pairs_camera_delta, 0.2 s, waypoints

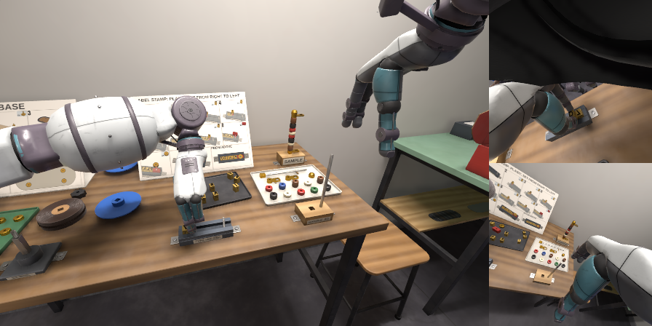R 231 -60 406, 0 88 48, 3 -48 88, 119, tips 21 -14 152, 30 130 154, 6 130 155. L -126 141 518, 0 89 46, -29 -44 85, 4, tips 22 -42 152, 24 -75 154, 9 -56 78. Camera 424, 0 -88 -48

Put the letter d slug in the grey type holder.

R: position x=+0 y=+0 z=+0 | L: position x=-2 y=+3 z=+1 rotation rx=+0.1 ry=+0.0 rz=+0.0 grip=-4 thumb thumb_x=+1 thumb_y=-7 thumb_z=-2 index index_x=+1 index_y=+8 index_z=-2 middle middle_x=+0 middle_y=+0 middle_z=+0
